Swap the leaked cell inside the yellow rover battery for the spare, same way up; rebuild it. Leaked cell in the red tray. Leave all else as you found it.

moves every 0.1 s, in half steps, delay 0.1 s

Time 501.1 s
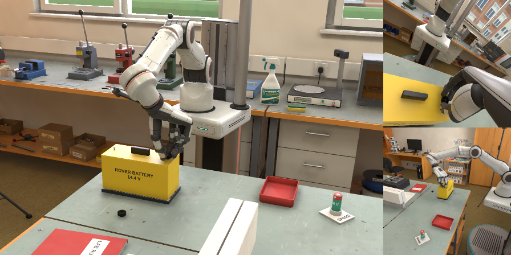C519 R483633566500600500567500574014t521550675i534585678m509585677r486558584l470558575e490548636

R500496504500488500500
R499496502500480500500t502519494i498489497m499491497r500502498l500501498
R499496502500470500500t502521492i498488496
R500496504499460502500t501517495i498490497m500493497r500502499
R500496504499454502500t500515495r499502499
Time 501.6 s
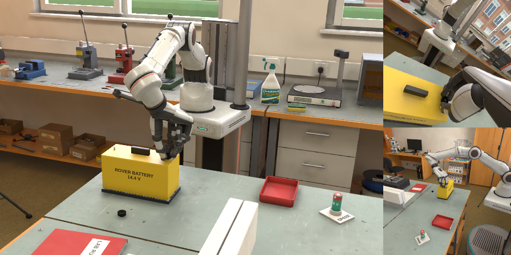C519 R483633566501600500551500586013t523550675i534585678m508584677r486560580l469559572e493550634

R500498504502442501500t499514496i498491497m501494497
R501498503502430501500t500515495
R501498503501418503500t500517495m500493497
R501498505501406503500t501518494i498490497m500492497
R501496505501396503500t501517494i498491497
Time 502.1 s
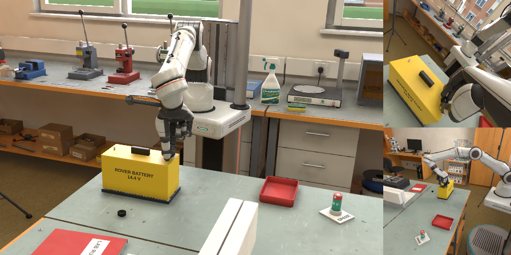C519 R484633566501600500488500599014t522549676i534584678m509585677r485561579l469559572e503546635

R501496505501396503500m500493497
R501496505499396502500t501516495i498492497
R501496505499396502500
R500496504498398503500t501517494
R500496504496402502500
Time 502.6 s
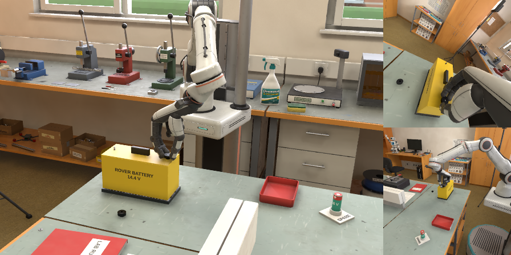C519 R484633566501600501410500544014t522548676i534584678m509584677r485561579l469559572e512526653

R500496507497404501500t501519494i498491497
R499496506497404501500t501521493m499492497
R499496506497406501500t501522492i498489496m499491496
R499496506497408501500
R499496506497416498500
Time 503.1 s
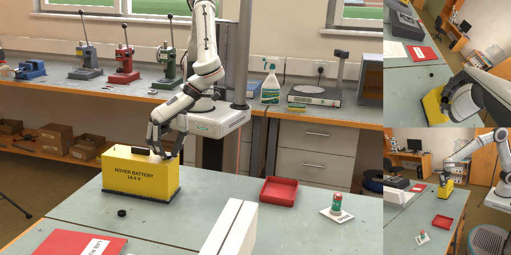C519 R484633566499600501411500454013t522549675i534584678m508584677r485561579l469559572e509512675

R499496506497434498500
R497496505497458498500t501513496i498493498m500495498
R498494503497482498500t500502500i500498500m500499500
Rt500499500i500501500m500501500
R498496503t500498500
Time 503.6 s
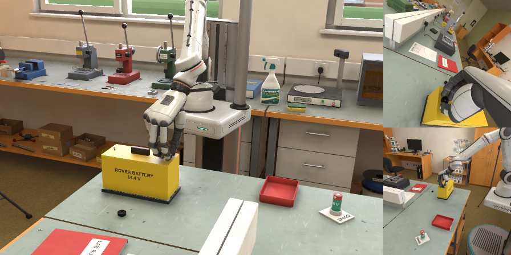C519 R484633567499600500440500420015t522548676i535585678m508585678r485561579l469559572e506510681

Rt500498499i500501499m500502499
Rt500498500i500502500
Rt500497500i500502500m500503500
Rt500499500i499502500m500502500
R499498502500508500500t500499500r501500501l500500501
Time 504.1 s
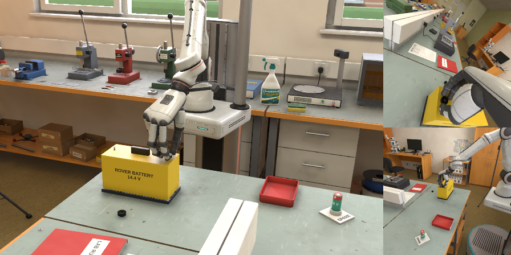C519 R484633567500600500439500421022t522545675i535588678m508589677r485561579l469559572e506510682

R499498502500524500500t500499501i499502500m500501501r501499502l499499502
R501498503500546500500t500498501i500502500m501501501r501497509l500497507
R502498501500570500500t500498501m501501501r500499507l500498505
R501498498502586501500m501501500r499499504l502497505
R501498498503594499500t500499500r499500503l502498504
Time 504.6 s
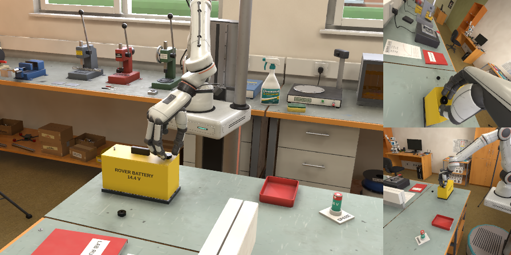C519 R484632567500600499408500461026t522543676i534591678m509590678r486559587l469556579e510513673

R502500501503596499500l502498504
R500500500503596499500r500500503l501500503
R500502500503598499500r500500503l500500502
R499502502503600499500l500501502
R497502501503604499500r500499502
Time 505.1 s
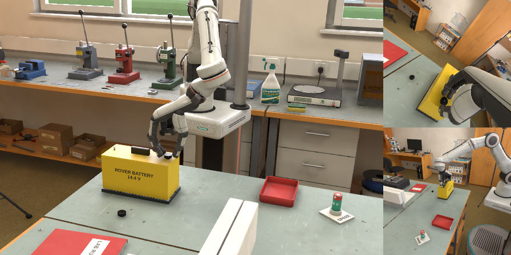C519 R484632566499600499414500551027t522542676i534591678m509591678r486558592l470555583e512528651

R497502501504606498500r500499502
R497502501502608497500
R497502501501608498500
R496504502502608497500
R496504502500606496500
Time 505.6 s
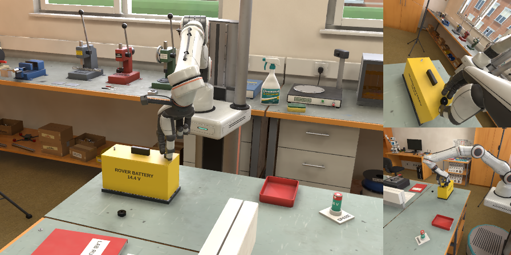C519 R484632566498600500499500600027t522542676i534591678m509591678r486557594l470555584e501549634

R496502502498594496500
R498500503498582496500
R498498503498566496500
R498498503498548496500
R498498503498526496500
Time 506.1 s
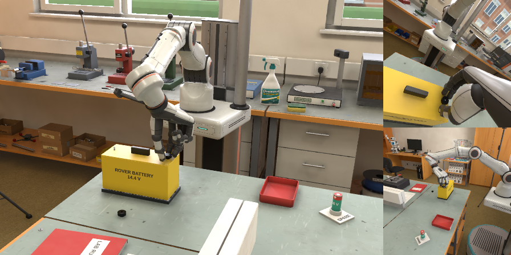C519 R483633566499600501564500577027t522542676i534591678m509591678r486557594l470555584e491549635

hold
R499498502498500499500
hold
hold
Rt500502500i500497500m500497500
Rt500504500i500496500m500495500
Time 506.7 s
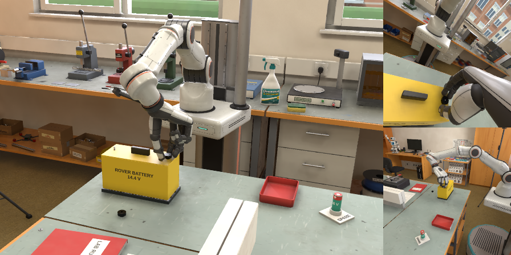C519 R483633566500600500566500575026t522543676i534590678m509590678r486557594l470555584e490548636

Ri500496500
Rt500504500i500497500m499500500
Rt500509498i499496499m499495498r500500498l501500499
Rt502521493i498490497m499489495r500500496l501501496
R501498503500496500500t502517494i498492497m500491496r500500496
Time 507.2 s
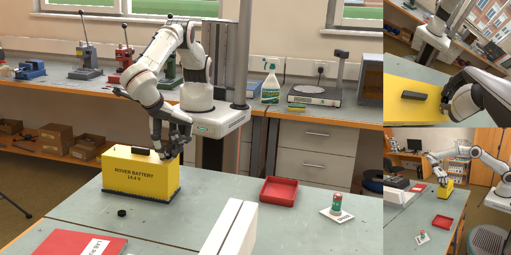C519 R483633566500600500566500575015t522549676i534586678m508586677r486557592l470556583e490548636

R501496503500480500500t501515495i498491497m500491497r500500496l501501496
R501496503500458500500r500500496l501501497
R501496503500436500500r500501496l501501497
R501496503499418502500t501518494i499490497m500491496r500501496l500501497
R502498504501404503500t501519494m500490496r500501496l500501497
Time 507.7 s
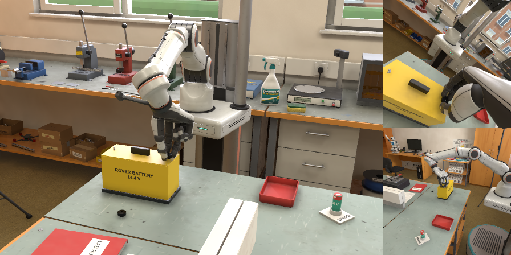C519 R484633565501600499526500597014t522550676i534585677m508585677r486558586l470558577e496550633

R502498504501394503500t501518494m500491496r500501496l500501497
R501496505501392503500t501517495i498492498m500492497r500501496l500501497
R501496505500390504500t500515495m500493497l500501497
R501496505500390504500t500514496i498494498r499502498
R501496505501392503500t500512496i499495498m500495498
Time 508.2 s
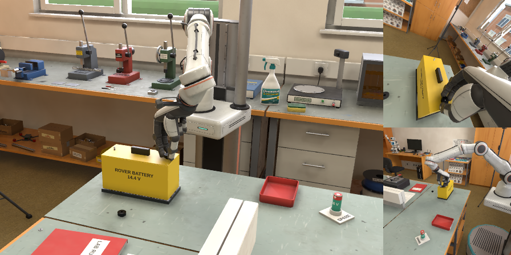C519 R484633566501600500431501573014t522549676i534584678m509585677r486559580l469559572e510534644

R500496504501398503500t500510497i499496498m500496498r499502499
R500496504499400502500m500496499
R500496507497400501500t500511497
R500496507496402502500t500514496i499494499m500494498
R499496506496404502500t500515495i499493498
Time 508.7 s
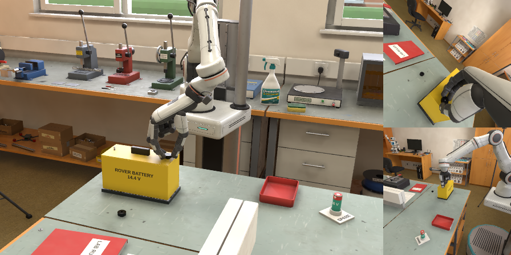C519 R484633566500600501401500485015t522548676i534585677m509585678r485561580l469559572e511517666

R499496506497406501500m500493497
R499496506498410499500t499513496m500494498
R499496506497428498500t499512497i499494499
R499496506496456500500t499508498i499496499m500496499
R500496504496496500500t500502499i500499499m500499499
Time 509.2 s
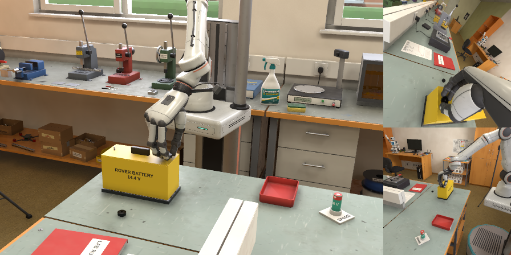C519 R484633567499600501435500424015t522549676i534585678m509585678r485561580l469559572e507510681

R501496503498534499500t500499500i500500499m500500499
R499496502501566498500t500499500i500501500m500501500
R499496502500586500500t500498500i499502500m500501500
R500498500500594500500t501498500i499502500m500502500
R500498500502596501500t501498500i500502500
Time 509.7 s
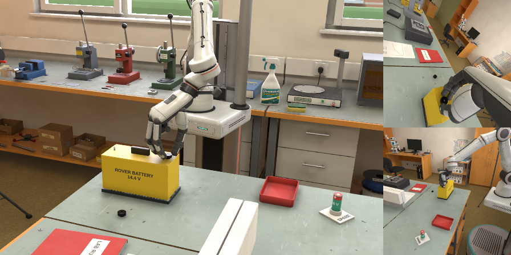C519 R484632566500600499403500474021t522546676i534588678m509588678r485561580l469559572e510515670

R500500500503598499500
R500502500503598499500m500502500r500499502l500499502
R500502500503600499500t499499500i500501500r501498506l499499502
R497502501503602499500t499498500r501498505l500497507
R497502501504606498500m500501500r501498509l500499504
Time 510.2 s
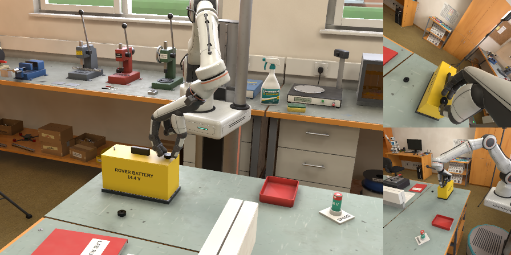C519 R484632566499600499423500564025t522544676i534590678m509590678r486559585l468558575e511531647

R497502501502608497500r499499507l502498507
R497502501499610497500r499499506l502499506
R496502502499610497500i500501500
R496502502500606496500r500500502
R496502502500596496500l500500501
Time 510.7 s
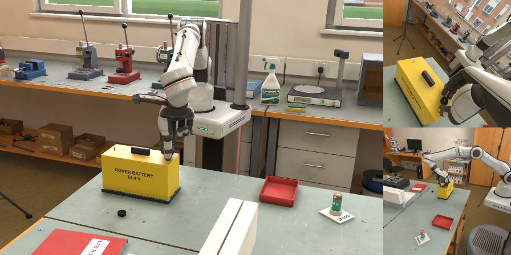C519 R484632566498600500514500599027t522543676i534591678m509591678r486557593l470556584e499550633

R497502505499586497500t500501500i500498500m500498500r500500501l500500501
R497500505498570496500t500504500i500496500m500495500
R498498503496550495500i500496500m500495500
R499496502498512496500i500496500
R499496502497474498500t500504499i499498500m500497499
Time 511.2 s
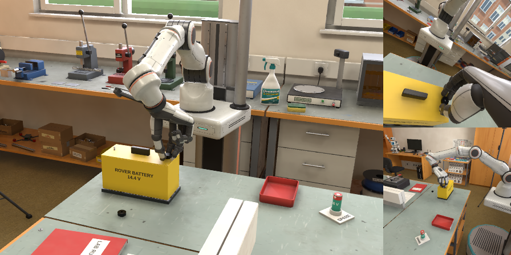C519 R483633566500600501562499579020t522546676i534587678m509587679r486557594l470556584e491549635

R499498502498442499500t501518494i498492497m499490495r500500496l500500497
R499498502500420500500t503529489i497487495m499485493l501501496
R502498501500406500500t502527490m499486493r500500496
R502498504501396503500r500500496l501501496
R502498504501392503500t501527490i498487496m500486494r500500496
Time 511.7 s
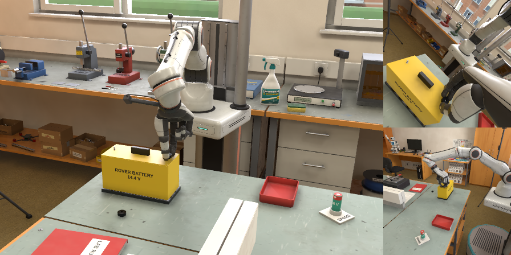C519 R483633566501600499491501600015t523549675i533584677m508586677r486557589l470557580e502547634

R504496505501390503500r500501496l501501497
R502496504501390503500t501526490i498488496r500501496l500501497
R501498505501392503500t500525491i498490496m499487495r500501496l500501497
R501498505499394502500t500521493i499491497m499489496r500501496l500501497
R502496508499398502500t500520493i499492497m499490496r500501497l500501497
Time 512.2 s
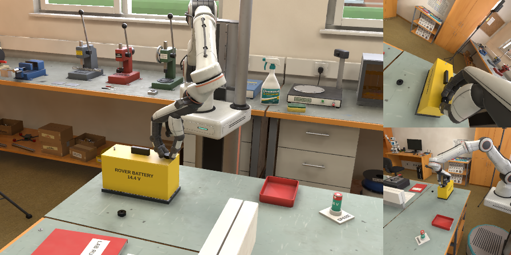C519 R484633566501600500410501544015t523548675i533584677m509585677r486558582l470558575e511527651

R502496508499402502500t499519494i499493498m500491496r499501497
R500498507497404501500t499518494r499502498
R499498509497404501500
R499498509497404501500t499517494m499491496r500502499
R498498508497406501500i499493497
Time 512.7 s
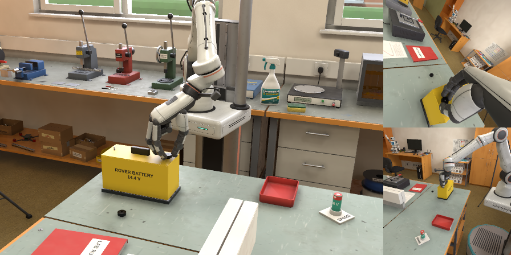C519 R484633566500600501411500455015t523548675i533584677m509586678r486560580l469559573e509513673

R498496508496422500500
R498496508497448498500t499514496i499494498m500492497
R497496505498488499500t500505499i499497500m500497499
R498496503498528499500t500499500i499500500m501500500
R500496504498560499500t500498500i500501500m500501500
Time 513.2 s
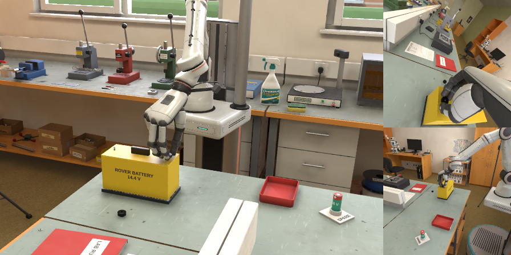C519 R484632566500600500429500430017t522548676i534585678m509587678r486561579l469559573e507510680

R501496503500582500500t500498500i500502500m500501500
R500498500502592501500t500498500m499502500
R500500500502596501500
R500500500503596499500
R500500500503598499500t500501500
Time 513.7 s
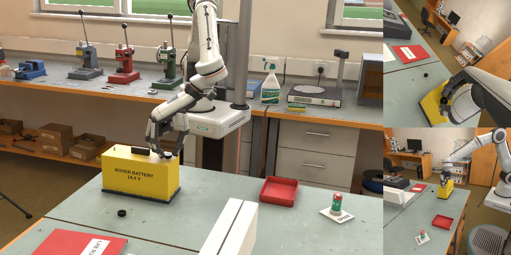C519 R484631566500600499400500507022t522545676i534588678m508589678r486561579l469559573e512519662

R500502500503600499500t500500501i500501500r500499502l500499502
R498502499503602499500t500499501i500502500m501501500r500498506l500499504
R498502499502604497500t499498501r500498505l500498504
R497502501502606497500i500502500r500496505l502497505
R496502502502608497500t499498500r500499507l501497505
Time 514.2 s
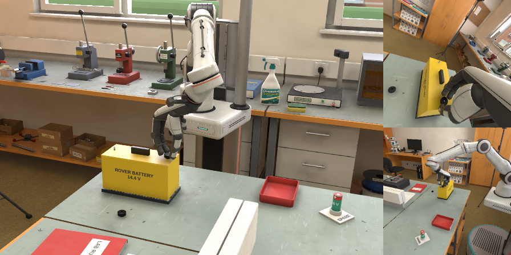C519 R484631566499600500451500587025t522544677i534590678m509590678r486558585l469556577e508539640

R496504502500608496500r500499506
R496504502499608497500t500498500i500501500m500501500r500501505
R496502502499598497500i500501500r500500503l501500502
R496500502498588496500l501500502
R496500502498572496500r500500502l501500502
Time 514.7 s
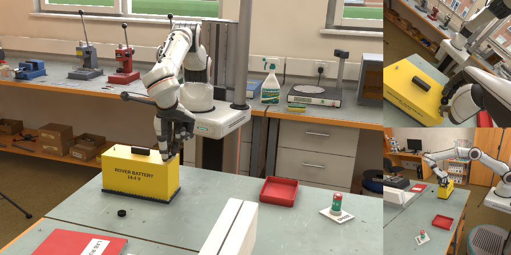C519 R484633566498600501543500590028t521542677i534591678m509591678r486557593l470555582e495551633

R496498502498556496500l500501502
R498498503498534496500
hold
R499498502
hold
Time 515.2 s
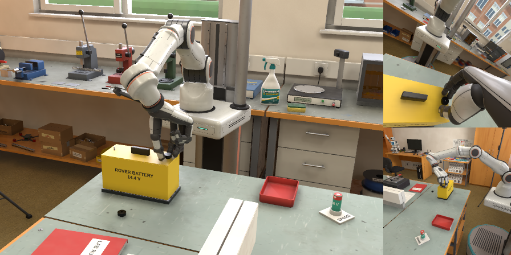C519 R483633566500600501566500575028t521542677i534591678m509591678r486557594l470555584e491548636

R499498502498500499500t500502500m500498500
Rt500506500i500496500m500495500
Rm500495500
Ri500496500m500496500
Rt500502499i499500500m500498499
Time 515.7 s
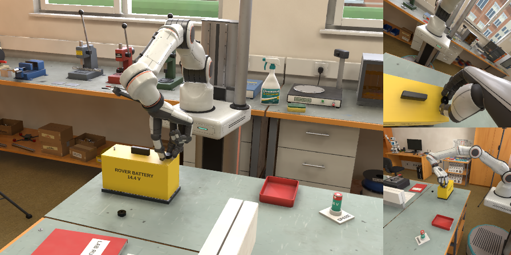C519 R483633566500600500566500575020t522546677i534587678m509587679r486557594l470555584e490548636

Rt501511497i499497499m499494498r500500497l501500498
Rt502518494i499493498m499491496r500500496l501501496
R499498502500486500500t502520493i499492497m499490495r500500496
R501498503500466500500t501518494r500500496l501501496
R501498503500444500500t500513496i499495498m500492497r500500496l501501497
R501496503499424502500t500518494i499493498m500491496r500500496l501501497
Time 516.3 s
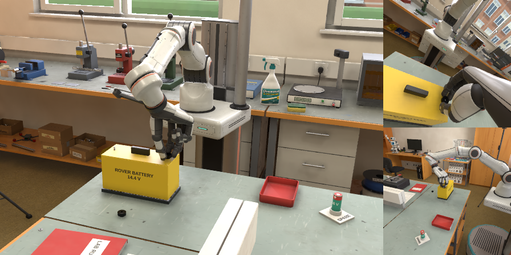C519 R483633566501600500546500589016t522549676i533586677m508586677r486557588l470557579e493550634

R502496504501412503500t501524492i499490497m500488495r500501496l500501497
R502498504501400503500t501525491i499489496m500487494r499501496l500501497
R502496504501392503500i498489497r499501496l500501497
R501496505501390503500t501524492i498490497r499501496l500501497
R501496505501392503500t501523492m499488495
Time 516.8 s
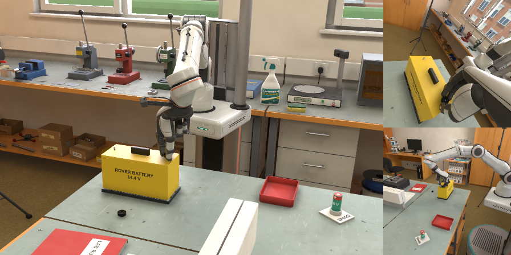C519 R484633566501600500455501589015t522549676i533585677m509586677r486558582l470559574e506541639

R501496505500392504500t501522492i499492497r500502498l500501498
R501496505500396504500t500520493i499493498m499490496
R500496507499398502500t500519494r500502499
R500496507499400502500
R499496506497402501500i499493498
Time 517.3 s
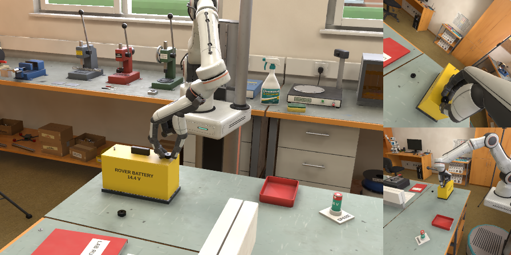C519 R484633566501600501401500511016t522548676i533585677m508586677r486560580l469560572e512521659

R499496506497404501500t500518494i499494498m500491497
R498496508497404501500t500517495
R499496506497406501500t500516495i499495498m500492497
R499496506496420500500
R499496506496440500500t499514496i499495499m500493497
